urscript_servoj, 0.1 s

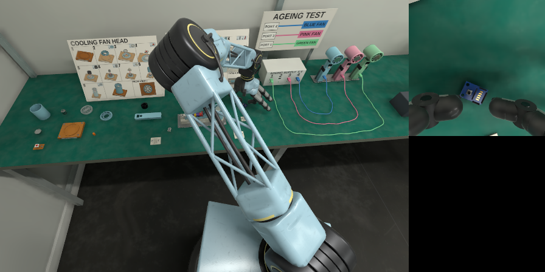R joints -52 58 -57 100 55 49 70, 753 136 33, 10 -11 -99, -11 -99 10, 27, tips 0 -27 157, 30 123 159, 0 23 160, -30 122 159. Torso joints 457. Camera 9 216 796, 54 10 -83, 18 -98 0
servoj([-0.9071, 1.0174, -0.9920, 1.7379, 0.9519, 0.8554, 1.2254])
rq_move(209)
set_thumb([0.000, -0.027, 0.157])
set_index([0.030, 0.123, 0.159])
set_middle([0.000, 0.023, 0.160])
set_ring([-0.030, 0.122, 0.159])
set_torso([0.457])

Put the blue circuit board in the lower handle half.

servoj([-0.8894, 0.9886, -0.9586, 1.7411, 0.9155, 0.8325, 1.0776])
rq_move(210)
set_thumb([0.000, -0.026, 0.158])
set_index([0.030, 0.125, 0.157])
set_middle([0.000, 0.024, 0.161])
set_ring([-0.030, 0.125, 0.156])
